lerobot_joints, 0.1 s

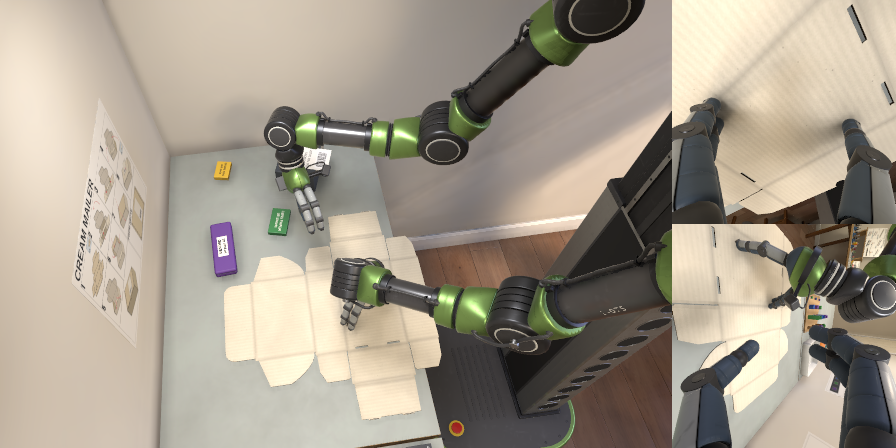R joints 17 21 69 16 -100 -120, 532 -220 169, -22 82 -53, -14 51 85, 55, tips 0 -37 145, 12 35 146, -12 35 146. L joints -34 18 55 39 -83 71, 423 -89 16, 0 0 -100, -70 -72 0, 126, tips 0 75 145, 12 -75 146, -12 -75 146. Torso joints 780. Base. Camera 549 434 1180, -6 -54 -84, -99 13 -1
{"right_j1.pos": 16.7, "right_j2.pos": 20.7, "right_j3.pos": 69.5, "right_j4.pos": 15.7, "right_j5.pos": -99.6, "right_j6.pos": -120.3, "right_grip.pos": 43, "right_thumb_x.pos": 0.0, "right_thumb_y.pos": -36.6, "right_thumb_z.pos": 145.4, "right_index_x.pos": 11.5, "right_index_y.pos": 35.2, "right_index_z.pos": 146.2, "right_middle_x.pos": -11.5, "right_middle_y.pos": 35.2, "right_middle_z.pos": 146.2, "left_j1.pos": -33.6, "left_j2.pos": 18.1, "left_j3.pos": 54.8, "left_j4.pos": 39.4, "left_j5.pos": -83.3, "left_j6.pos": 70.9, "left_grip.pos": 100, "left_thumb_x.pos": 0.0, "left_thumb_y.pos": 75.5, "left_thumb_z.pos": 145.3, "left_index_x.pos": 11.5, "left_index_y.pos": -75.4, "left_index_z.pos": 146.3, "left_middle_x.pos": -11.5, "left_middle_y.pos": -75.5, "left_middle_z.pos": 146.3, "t1.pos": 780.0, "forward.pos": 0.0, "left.pos": 0.0, "turn_left.pos": 0.0}

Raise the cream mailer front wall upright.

{"right_j1.pos": 16.7, "right_j2.pos": 20.8, "right_j3.pos": 69.4, "right_j4.pos": 15.7, "right_j5.pos": -99.6, "right_j6.pos": -120.3, "right_grip.pos": 44, "right_thumb_x.pos": 0.0, "right_thumb_y.pos": -36.9, "right_thumb_z.pos": 145.4, "right_index_x.pos": 11.5, "right_index_y.pos": 35.6, "right_index_z.pos": 146.2, "right_middle_x.pos": -11.5, "right_middle_y.pos": 35.6, "right_middle_z.pos": 146.2, "left_j1.pos": -35.3, "left_j2.pos": 18.8, "left_j3.pos": 53.0, "left_j4.pos": 39.9, "left_j5.pos": -81.6, "left_j6.pos": 71.5, "left_grip.pos": 94, "left_thumb_x.pos": 0.0, "left_thumb_y.pos": 75.2, "left_thumb_z.pos": 145.4, "left_index_x.pos": 11.5, "left_index_y.pos": -68.4, "left_index_z.pos": 148.8, "left_middle_x.pos": -11.5, "left_middle_y.pos": -68.5, "left_middle_z.pos": 148.8, "t1.pos": 779.7, "forward.pos": -0.2, "left.pos": 0.0, "turn_left.pos": 0.0}
